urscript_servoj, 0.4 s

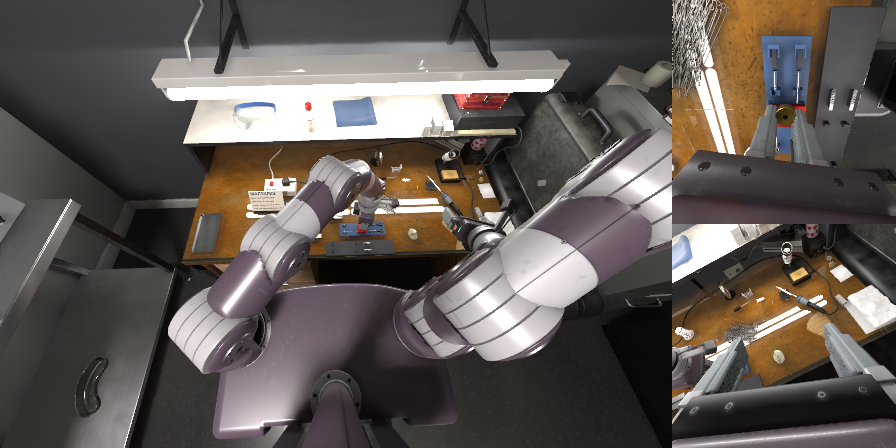R joints 57 -6 50 132 134 49 10, 325 -376 279, 77 -19 -62, -30 -95 -9, 94. L joints -40 76 -1 70 -1 35 120, 444 -132 55, 1 1 -100, -98 20 -1, 21. Torso joints 762. Base. Camera 7 -6 869, 47 -2 -88, -5 -100 0
servoj([0.9977, -0.1105, 0.8698, 2.3106, 2.3418, 0.8587, 0.1741]) # right
rq_move(0) # right
servoj([-0.7016, 1.3233, -0.0161, 1.2291, -0.0216, 0.6039, 2.0914]) # left
rq_move(199) # left
set_torso([0.762])
set_base([0.000, 0.000, 0.0000])

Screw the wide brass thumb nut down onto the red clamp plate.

servoj([-0.7022, 1.3375, -0.0135, 1.2184, -0.0220, 0.5970, 2.0921]) # left
rq_move(255) # left
set_base([0.000, 0.000, 0.0003])
